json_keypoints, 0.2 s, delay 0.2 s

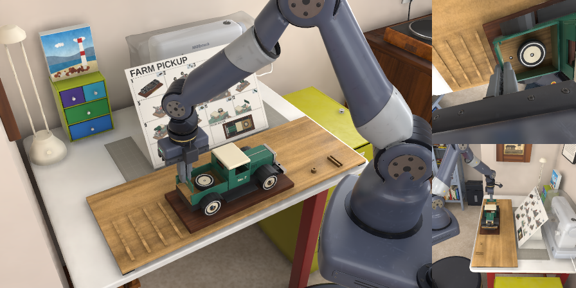R 518 65 137, 2 -2 -100, -59 -81 0, 3. Camera 149 732 822, 31 -73 -61, -92 -39 0
{"arm": {"points": [515.5, 67.3, 256.7, 525.1, 74.4, 136.8, 511.6, 55.9, 136.8]}}

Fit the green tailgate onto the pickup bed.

{"arm": {"points": [512.4, 70.2, 252.4, 523.2, 74.2, 132.5, 511.2, 57.8, 132.6]}}
